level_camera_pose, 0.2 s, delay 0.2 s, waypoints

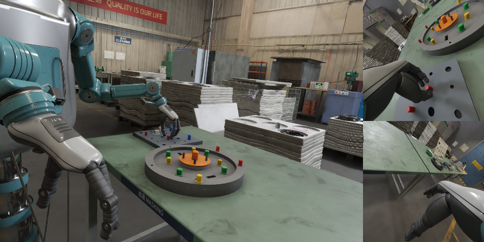R -131 205 289, 0 100 0, 94 0 -34, 96, tips 15 -12 123, 21 106 124, 4 106 125. L -35 296 1046, -1 100 0, -94 -1 35, 21, tips 15 -29 125, 24 -65 126, 6 -65 126. Base. Camera 342, 2 21 98, 100 -9 0
R467551322500600500594500466096t500500500i500500500m500500500 L491574511499600500406499535021t500500500i500500500m500500500 B500500500

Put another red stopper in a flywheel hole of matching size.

L491575511499600500406499535022
